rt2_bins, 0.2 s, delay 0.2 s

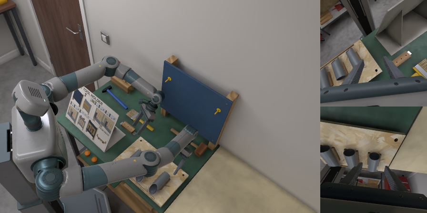R 658 -145 957, -50 -28 -82, 49 -87 0, 80. L 547 156 991, -55 -14 -83, -4 99 -14, 70. Base. Camera 287 -787 2423, 25 58 -78, 94 -33 6

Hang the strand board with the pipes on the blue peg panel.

0 128 128 128 128 128 128 96 129 105 121 134 132 152 116 128 128 128
